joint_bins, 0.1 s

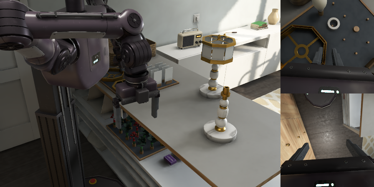R joints 158 54 -143 125 -78 33 -170, 382 -277 1122, 0 0 -100, 69 72 0, 110. L joints 71 128 -141 90 -10 -15 -30, -51 723 804, -6 49 -87, 99 12 0, 26. Torso joints 767. Base. Camera 614 -947 1594, -27 83 -48, 95 31 -1

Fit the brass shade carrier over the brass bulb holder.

128 128 128 128 128 128 128 255 129 128 128 127 127 128 127 61 128 128 128 128
